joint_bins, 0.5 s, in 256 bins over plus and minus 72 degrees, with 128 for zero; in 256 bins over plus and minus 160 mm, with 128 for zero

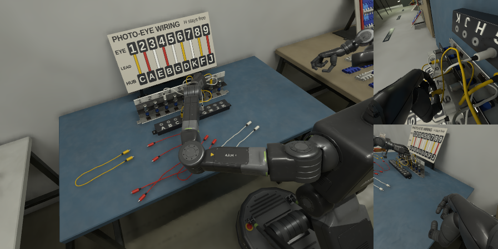R joints 93 83 -77 98 123 -69 -6, 434 -349 162, -22 42 -88, 89 46 0, 9, tips 17 30 107, 18 64 107, 7 44 74, -10 40 66, -21 39 60. L joints 71 53 -59 87 84 -28 -81, 688 268 145, 90 10 -43, -14 99 -6, 2, tips 18 -35 106, 19 -57 108, 7 -45 63, -10 -43 56, -22 -42 51. Torso joints 242. Base. Camera -118 625 785, 63 -24 -74, -41 -91 -6

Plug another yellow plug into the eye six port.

128 128 128 128 128 128 128 24 128 128 128 128 128 128 128 128 128 128 128 128 128 128 128 127 127 128 127 128 129 126 0 127 131 130 127 126 131 128 128 128 128 128 128 128 128 128 128 128 128 128
